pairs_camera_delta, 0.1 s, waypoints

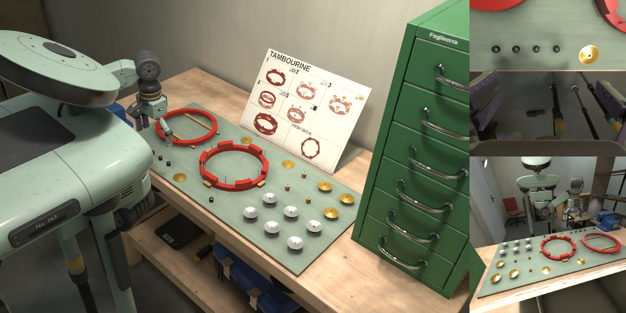R -248 -61 1371, -1 79 62, 71 44 -55, 120. Base. Camera 929, 1 -79 -62

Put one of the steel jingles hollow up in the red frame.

position x=+3 y=+2 z=-2 | base forward=+0 left=+0 turn_left=+0.0
